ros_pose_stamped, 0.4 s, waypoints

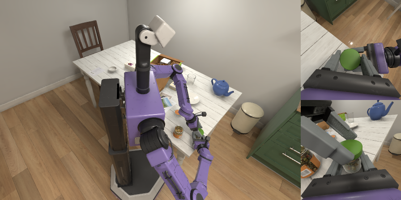R 439 -18 25, 19 94 -27, 98 -19 0, 53. L 440 -23 76, 56 -25 -79, -39 -92 1, 62. Base. Camera -16 -579 966, 13 70 -70, 99 -14 4
right_pose: {position: {x: 0.4394, y: -0.0178, z: 0.0252}, orientation: {x: -0.616, y: -0.509, z: -0.466, w: 0.381}}
right_gripper: {position: 0.0528}
left_pose: {position: {x: 0.4401, y: -0.0232, z: 0.0764}, orientation: {x: 0.927, y: -0.187, z: 0.318, w: 0.069}}
left_gripper: {position: 0.0617}
base: {forward: 0.0000, left: 0.0000, turn_left: 0.000}

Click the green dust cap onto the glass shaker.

right_pose: {position: {x: 0.4397, y: -0.0176, z: 0.0247}, orientation: {x: -0.616, y: -0.509, z: -0.465, w: 0.380}}
right_gripper: {position: 0.0416}
left_pose: {position: {x: 0.4406, y: -0.0224, z: 0.0780}, orientation: {x: 0.927, y: -0.189, z: 0.318, w: 0.063}}
left_gripper: {position: 0.0498}
base: {forward: -0.0002, left: 0.0001, turn_left: 0.000}
